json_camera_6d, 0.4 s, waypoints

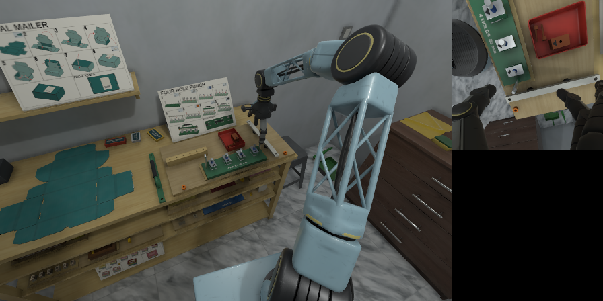R 168 -104 1051, -2 72 70, -8 -70 71, 122, tips 0 -76 176, 30 124 157, 0 70 178, -30 125 157. Camera 1636, 0 -70 -71
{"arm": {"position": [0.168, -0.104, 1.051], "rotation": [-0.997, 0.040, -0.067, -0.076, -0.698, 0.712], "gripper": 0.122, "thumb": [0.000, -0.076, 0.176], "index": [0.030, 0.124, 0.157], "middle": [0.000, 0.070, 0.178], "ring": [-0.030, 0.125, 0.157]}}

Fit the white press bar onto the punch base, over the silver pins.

{"arm": {"position": [0.188, -0.140, 1.078], "rotation": [-0.889, -0.339, 0.308, 0.458, -0.640, 0.617], "gripper": 0.094, "thumb": [0.000, -0.064, 0.175], "index": [0.030, 0.124, 0.157], "middle": [0.000, 0.051, 0.178], "ring": [-0.030, 0.124, 0.157]}}
